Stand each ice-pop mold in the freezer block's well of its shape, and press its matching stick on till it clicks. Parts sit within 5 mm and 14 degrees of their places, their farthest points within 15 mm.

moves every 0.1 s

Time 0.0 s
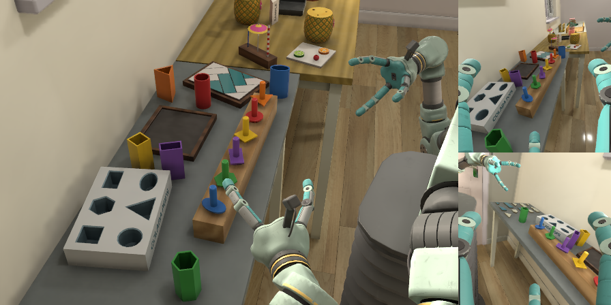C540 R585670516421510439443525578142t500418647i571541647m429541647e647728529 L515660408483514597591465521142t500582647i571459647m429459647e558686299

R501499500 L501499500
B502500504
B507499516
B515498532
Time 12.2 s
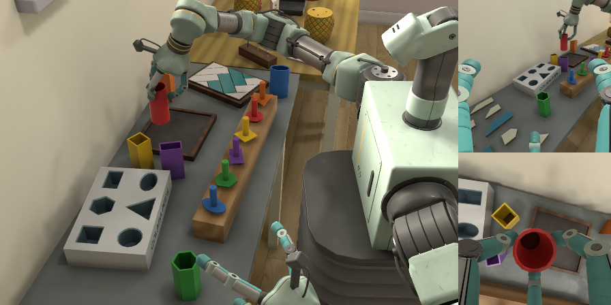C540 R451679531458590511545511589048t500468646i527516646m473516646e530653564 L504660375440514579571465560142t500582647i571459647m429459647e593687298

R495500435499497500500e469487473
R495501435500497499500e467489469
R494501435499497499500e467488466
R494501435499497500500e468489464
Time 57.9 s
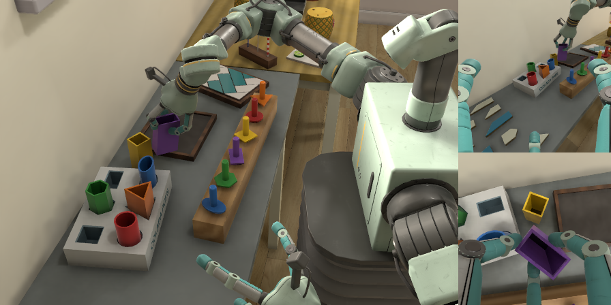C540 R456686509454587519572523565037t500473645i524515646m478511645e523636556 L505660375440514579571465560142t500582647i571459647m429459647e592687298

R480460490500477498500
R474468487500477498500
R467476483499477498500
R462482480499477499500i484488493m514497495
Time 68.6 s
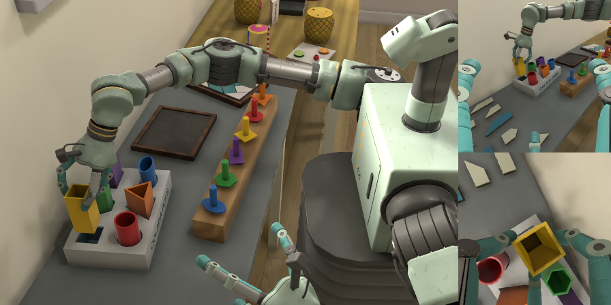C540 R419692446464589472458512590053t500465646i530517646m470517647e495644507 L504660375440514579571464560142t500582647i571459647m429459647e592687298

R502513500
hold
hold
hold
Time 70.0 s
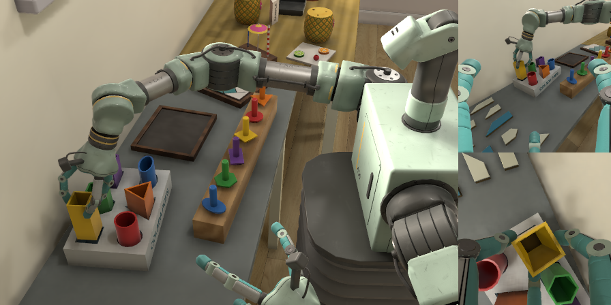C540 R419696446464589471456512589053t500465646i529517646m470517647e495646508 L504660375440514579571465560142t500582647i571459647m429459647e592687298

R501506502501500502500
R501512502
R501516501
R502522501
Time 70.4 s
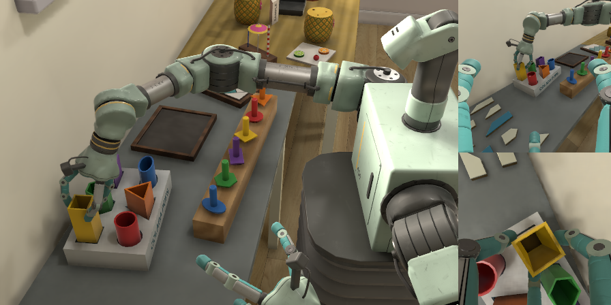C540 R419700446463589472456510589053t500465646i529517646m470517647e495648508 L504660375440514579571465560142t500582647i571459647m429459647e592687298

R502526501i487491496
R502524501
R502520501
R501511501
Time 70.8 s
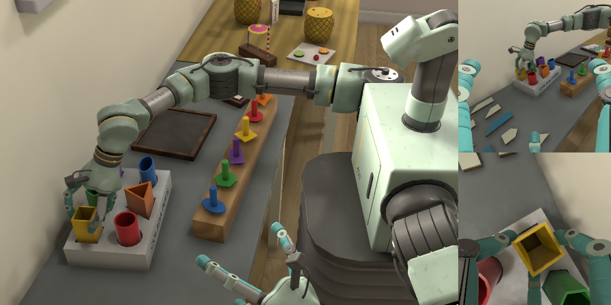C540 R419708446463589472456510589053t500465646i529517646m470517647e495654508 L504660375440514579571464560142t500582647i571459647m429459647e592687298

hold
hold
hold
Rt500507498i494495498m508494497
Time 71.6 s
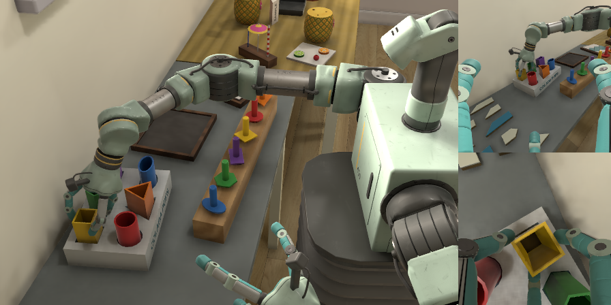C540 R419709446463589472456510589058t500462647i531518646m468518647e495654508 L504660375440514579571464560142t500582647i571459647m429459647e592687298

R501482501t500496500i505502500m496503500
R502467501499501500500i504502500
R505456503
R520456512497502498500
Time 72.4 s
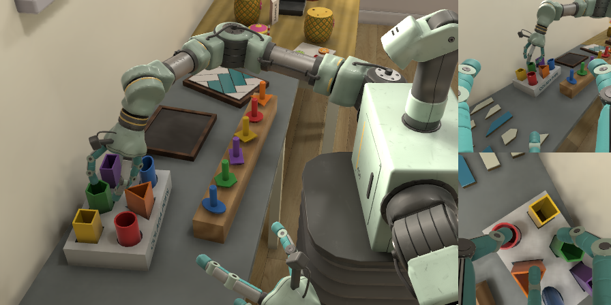C540 R436691457465588469462517591066t500459646i536520646m464521647e501643526 L505660375440514579571465560142t500582647i571459647m429459647e592687298

R560494535496504495500
R560494534496504495500
R560494534496504495500
R560494535496504495500
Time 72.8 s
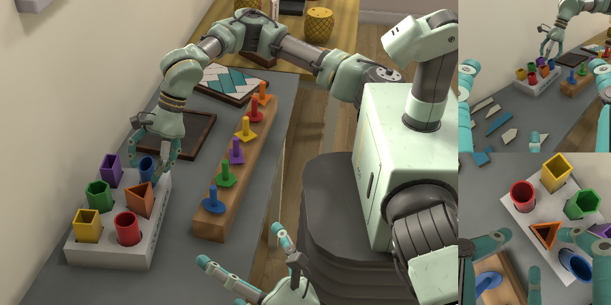C540 R457689468468588466468523592066t500459646i536520646m464521647e512642545 L504660375440514579571464560142t500582647i571459647m429459647e592687298

R560494535496504496500
R560494535495504496500
R560494535495504495500
R560494535496504495500
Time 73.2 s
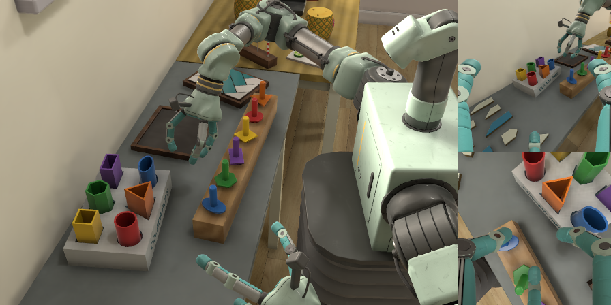C540 R478687480470588463474530592066t500459646i536520646m464521647e527644562 L504660375440514579571465560142t500582647i571459647m429459647e592687298

R559495535496504495500
R555502532496504495500
R547510527496504495500
R532516518497503496500
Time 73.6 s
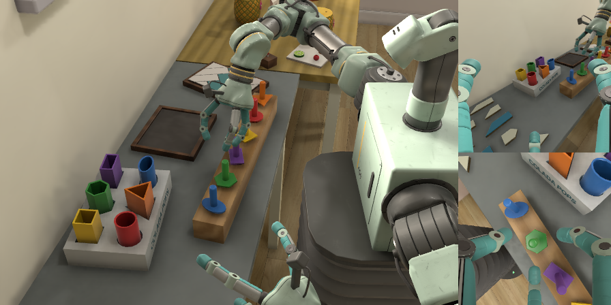C540 R496688491472587460480535591066t500459646i536520646m464521647e545647574 L505660375440514579571465560142t500582647i571459647m429459647e592687298

R517517509498502497500
R506512503
hold
hold
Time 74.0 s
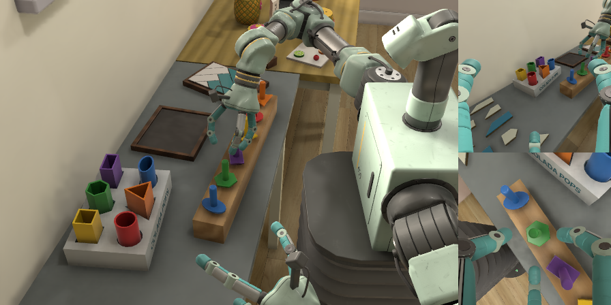C540 R499692492474587459482537591066t500459646i536520646m464521647e550650576 L504660375440514579571464560142t500582647i571459647m429459647e592687298

hold
hold
hold
hold
R500499500
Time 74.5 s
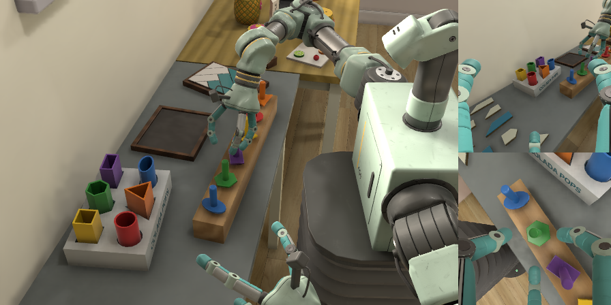C540 R499692492474588459482537591066t500459646i536520646m464521647e550650576 L505660375440514579571465560142t500582647i571459647m429459647e592687298

R500499499
hold
hold
hold
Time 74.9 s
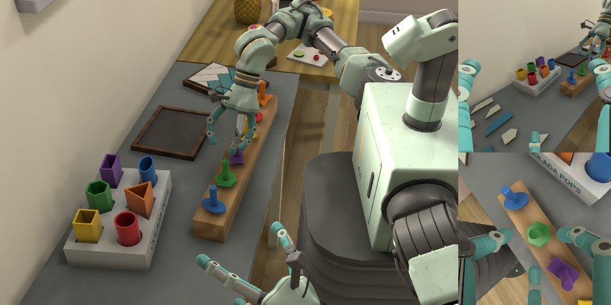C540 R498692492474588459482537591066t500459646i536520646m464521647e550650576 L504660375440514579571465560142t500582647i571459647m429459647e592687298

R501505498t500504500i497499501m504498500
R500512496t500512500i490495501m511494500
R499521494t500512500
R498526493499500500500t500508500i493496500m507496500
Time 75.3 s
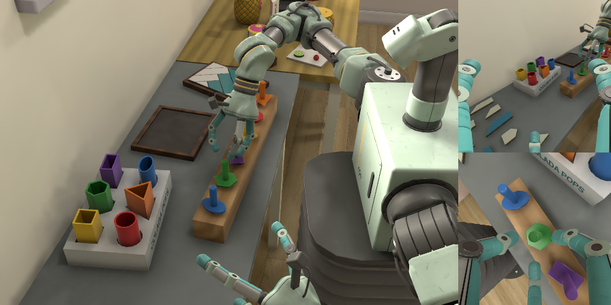C540 R498697491474588459482537591046t500470647i528516647m473516647e549651575 L504660375440514579571465560142t500582647i571459647m429459647e592687298

R497528493t500504499i494496498m506496498
R497528493t500503500i496498500m503498500
R497524494t500504499i494496498m506497498
R498519495t500501501i499499501m500500501
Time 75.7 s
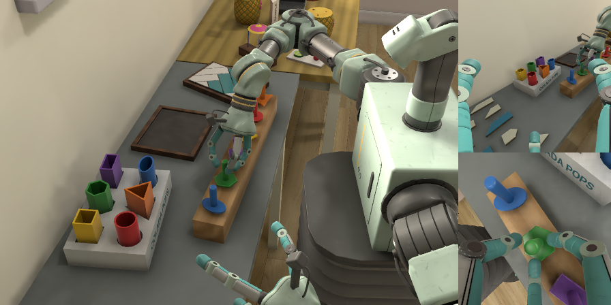C540 R496707488474587459482538591035t500474646i522513646m478513646e546656574 L504660375440514579571465560142t500582647i571459647m429459647e592687298

R499511497t500503499i495497498m505497498
Rt500499501i501501501m498501501
hold
hold
hold
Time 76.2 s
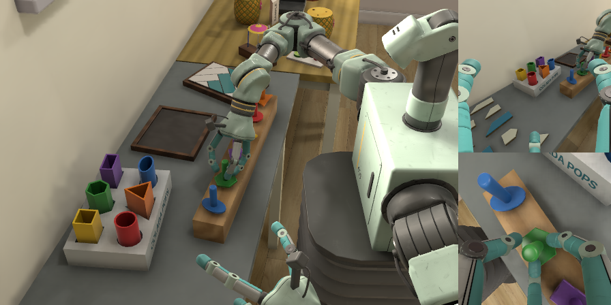C540 R496709487474587459482538591037t500473647i522513647m477513646e545657574 L504660375440514579571465560142t500582647i571459647m429459647e592687298

Rt500506500i496497500m504498500
R501500501501500500500
Rt500506500i495497500
Rt500506500i495497500m504497500
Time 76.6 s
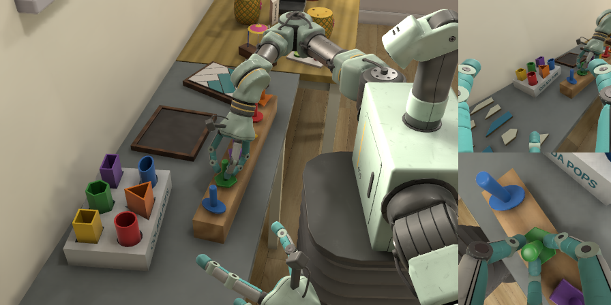C540 R496710488474588459482537591027t500479647i518510647m481511646e544657574 L504660375440514579571465560142t500582647i571459647m429459647e592687298

Rt500506500i495498500m504498500
Rt500506500i495497500m504498500
Rt500506500i495497500m504498500
Rt500502500i497498500m504497500
Rt500500499i500500499m504497500
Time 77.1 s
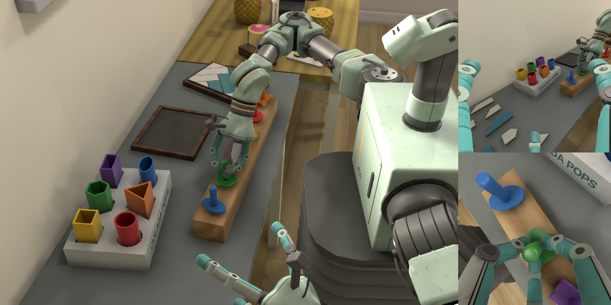C540 R496709488474588459482537591017t500485648i514508648m485509647e544657574 L504660375440514579571465560142t500582647i571459647m429459647e592687298

R501498500t500506497i492495496m505497497
R501492500t500512495i487492493m510494494
R501484500t500512495i486492493m511494494
R501472500m511494494
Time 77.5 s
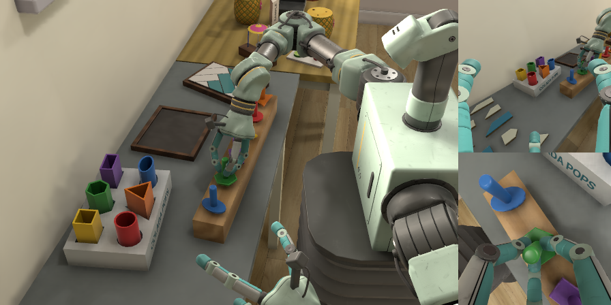C540 R496707488474588459482537591014t500487647i513508647m486508646e544656573 L504660375440514579571465560142t500582647i571459647m429459647e592687298

R501462500
R501455500i488491493
R498454499500501500500
R483458496500504500500e485477490
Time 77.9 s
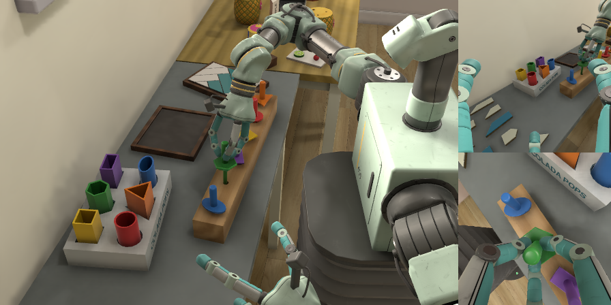C540 R496694488474588460482537591014t500487647i513508647m486508646e544650573 L504660375440514579571465560142t500582647i571459647m429459647e592687298

R465465491500507500500
R449474487501509499500
R441481485501509499500
R437485484501509499500
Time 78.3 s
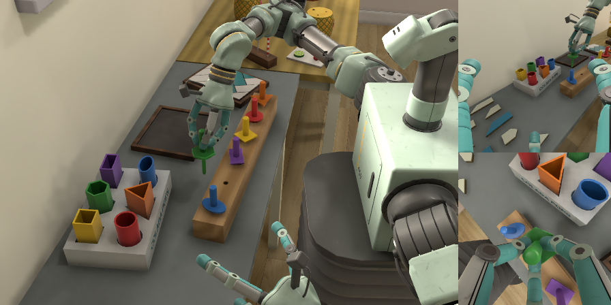C540 R480683484471588463491536593014t500487647i513508647m486508646e532644565 L504660375440514579571465560142t500582647i571459647m429459647e592687298

R437486484501508500500t500511495i486490492m513494493
R438486484501508500500t500512494i485489491m514493492
R438486485501509500500t500513493i483488489m516492490
R438486485501509500500m516492491
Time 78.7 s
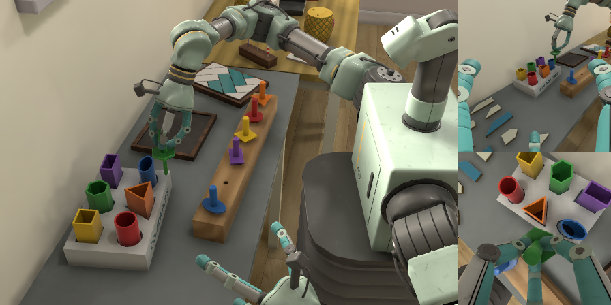C540 R458679478469589467501535594013t500487647i513508647m487508646e518640552 L504660375440514579571465560142t500582647i571459647m429459647e592687298

R437487485501509500500m515492491
R437487485501509500500i483489490
R438488485501509500500
R442494486501509501500
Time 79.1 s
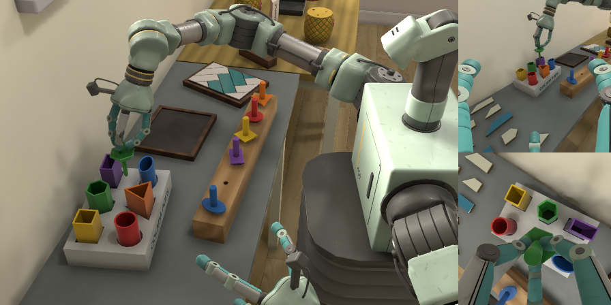C540 R435675473467590471511534593013t500487646i513508647m487508646e507636535 L504660375440514579571465560142t500582647i571459647m429459647e592687298

R450503488501509501500
R466512492500507501500
R483515497500505500500
R495511501
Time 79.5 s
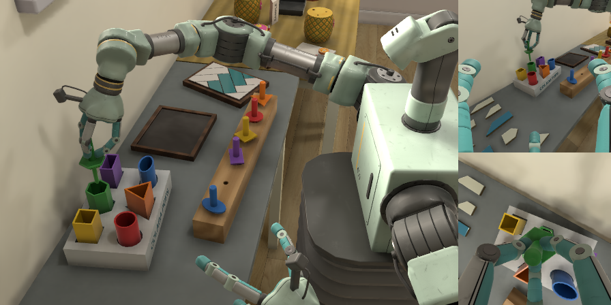C540 R420678469465590475520533592013t500487646i513508647m487508646e500637521 L504660374440514579571464560142t500582647i571459647m429459647e592687298

Rt500508496i488491493m511495494
R502500501500501501500
hold
hold
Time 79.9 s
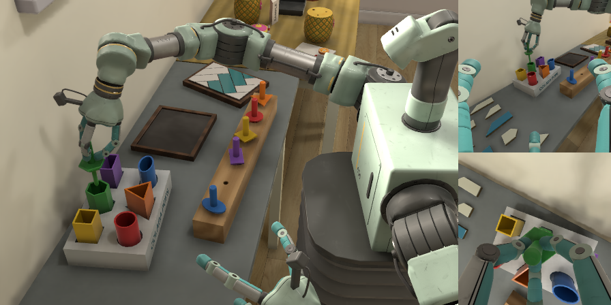C540 R420679469464590475521533592014t500487646i513508647m487508646e500638521 L505660375440514579571465560142t500582647i571459647m429459647e592687298

R501499501
hold
hold
R502499502
hold
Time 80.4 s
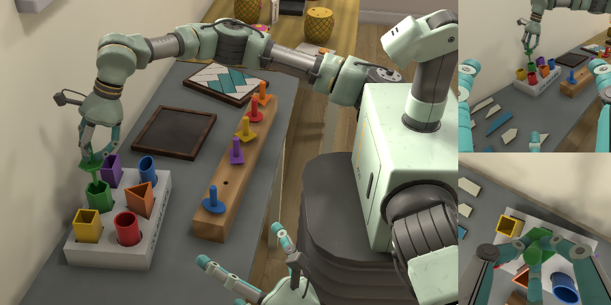C540 R420679469464590476521533592014t500487646i513508647m487508646e500638521 L504660375440514579571464560142t500582647i571459647m429459647e592687298

R502499502
hold
hold
R501503501502499500500
R500510500503499500500
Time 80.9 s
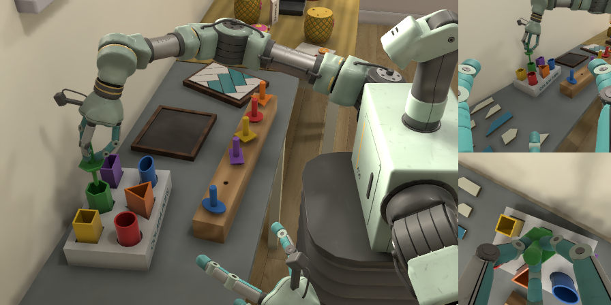C540 R420680469464590476521533592014t500487646i513508647m487508646e500638521 L504660375440514579571465560142t500582647i571459647m429459647e592687298

R500521500
R501529500
R501533501
R502532502
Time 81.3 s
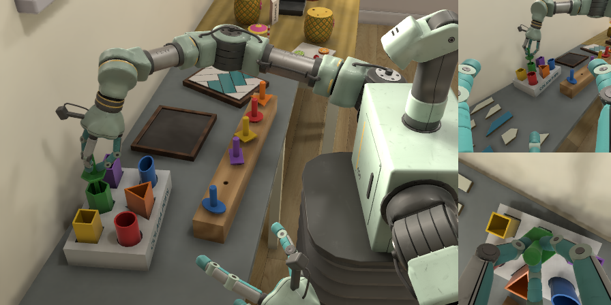C540 R420689469464591478520531593014t500487646i513508647m487508646e499642521 L504660375440514579571464560142t500582647i571459647m429459647e592687298

R502525501
R502519501
R502515501
R501515502
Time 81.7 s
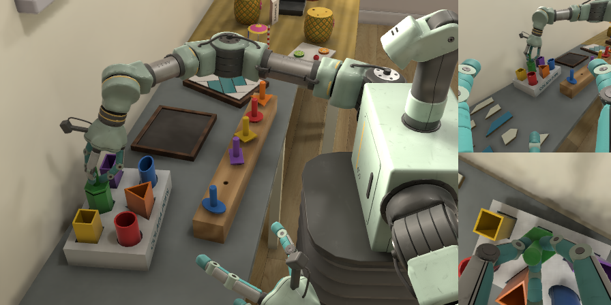C540 R420697469464591478520531593014t500487646i513508647m487508646e499647522 L504660375440514579571465560142t500582647i571459647m429459647e592687298

R501517503
R502522503t501510496i486491492
R501527504t501511495i484491491m512495494
R501530504t500514493i483492491m513493493
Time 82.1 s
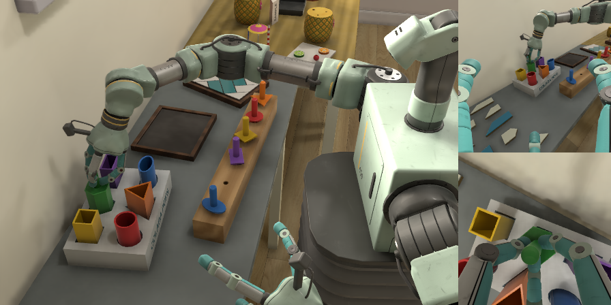C540 R420699469462590477519532593013t500485647i515505646m488506644e499650523 L505660375440514579571465560142t500582647i571459647m429459647e592687298

R501529503501500498500t500515493i481493491
R500527502i481494491
R500521501
R500515500
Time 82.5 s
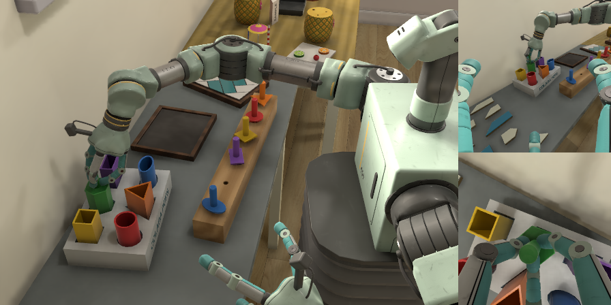C540 R420700470461589477519532593013t500484647i515503645m488505643e499650524 L505660375440514579571465560142t500582647i571459647m429459647e592686297

R500509499
R500504499
R501503499
hold
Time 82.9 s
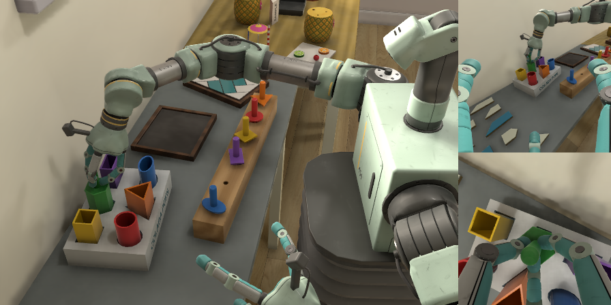C540 R420699469463590478520531593013t500486647i514505646m487507645e499649523 L504660375440514579571465560142t500582647i571459647m429459647e592687297

hold
Ri482492491m514492492
hold
Rt500511495i486494493m511494494
R501501500t500504498i495498498m504498498
R501497500t500499500i501500500m499500500
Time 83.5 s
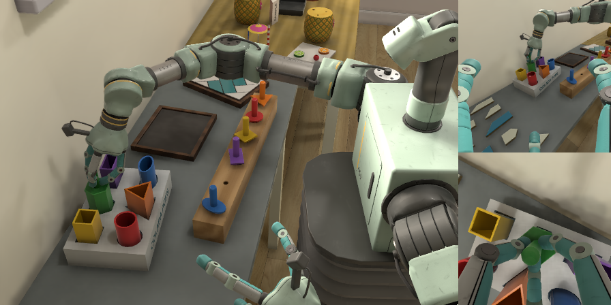C540 R420699469463590478520531593013t500486647i514506646m487507645e499649523 L505660375440514579571465560142t500582647i571459647m429459647e592687298

R501496500t500498500i501501500m498501500
R501494501t500497500i502501500m497502500
R502490501t500496500i503502500m496502500
R502483501t500489499i508506500m491506501
